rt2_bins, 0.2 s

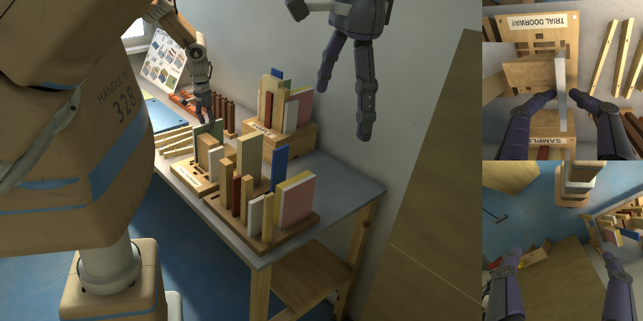R 391 -122 576, 0 0 -100, 0 100 0, 126, tips 0 -74 146, 0 74 147. L 252 655 145, 8 1 -100, -48 88 -3, 19, tips 0 18 145, 0 -18 146. Base. Camera 185 -550 779, 14 83 -55, 99 -15 1

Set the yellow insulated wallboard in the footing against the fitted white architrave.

0 128 128 128 128 128 128 0 128 128 128 128 128 128 128 128 128 128 128 128 204 128 128 128 128 128 128 128 128 128
